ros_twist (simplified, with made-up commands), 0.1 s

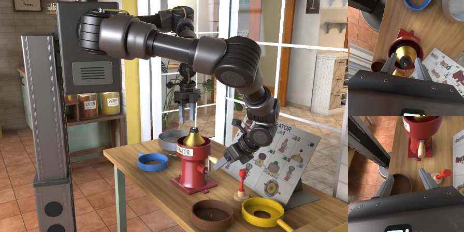R 468 -214 193, -36 59 -72, 85 53 0, 69. L 412 47 284, 0 0 -100, 87 50 0, 49. Base. Camera 28 -1229 678, 24 93 -28, 97 -25 0

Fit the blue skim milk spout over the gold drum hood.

right_twist: {linear: {x: 0.076, y: -0.114, z: -0.058}, angular: {x: -0.50, y: -0.32, z: 0.43}}
right_gripper: {position: 0.032}
left_twist: {linear: {x: -0.106, y: 0.115, z: -0.143}, angular: {x: 0.00, y: 0.00, z: 0.66}}
left_gripper: {position: 0.032}
cmd_vel: {linear: {x: 0.000, y: 0.000}, angular: {z: 0.00}}
